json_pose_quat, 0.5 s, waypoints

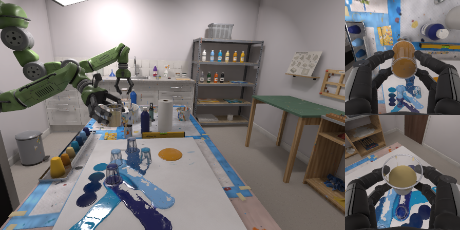R 601 -281 345, 66 -56 -50, -64 -76 0, 45, tips 18 -30 146, 18 31 146, -18 29 146, -18 -29 146. L 586 299 316, 0 0 -100, 100 -1 0, 36, tips 19 29 146, 18 -23 146, -18 -20 146, -18 26 146. Base. Camera 701 -944 559, 16 94 -31, 99 -16 3
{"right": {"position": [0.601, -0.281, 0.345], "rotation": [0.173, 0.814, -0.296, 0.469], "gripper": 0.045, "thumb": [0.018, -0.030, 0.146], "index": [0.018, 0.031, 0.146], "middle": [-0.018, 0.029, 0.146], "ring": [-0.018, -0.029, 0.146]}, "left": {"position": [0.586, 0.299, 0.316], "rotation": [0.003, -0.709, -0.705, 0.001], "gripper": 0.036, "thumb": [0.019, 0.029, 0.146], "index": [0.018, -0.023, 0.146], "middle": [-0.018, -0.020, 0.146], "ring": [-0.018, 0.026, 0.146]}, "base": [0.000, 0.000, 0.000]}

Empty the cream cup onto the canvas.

{"right": {"position": [0.600, -0.280, 0.345], "rotation": [0.173, 0.814, -0.296, 0.470], "gripper": 0.030, "thumb": [0.018, -0.022, 0.144], "index": [0.018, 0.016, 0.143], "middle": [-0.018, 0.017, 0.143], "ring": [-0.018, -0.017, 0.143]}, "left": {"rotation": [0.002, -0.709, -0.705, 0.001], "gripper": 0.020, "thumb": [0.018, 0.023, 0.145], "index": [0.018, -0.013, 0.143], "middle": [-0.018, -0.012, 0.143], "ring": [-0.019, 0.017, 0.144]}, "base": [0.002, -0.053, -0.002]}
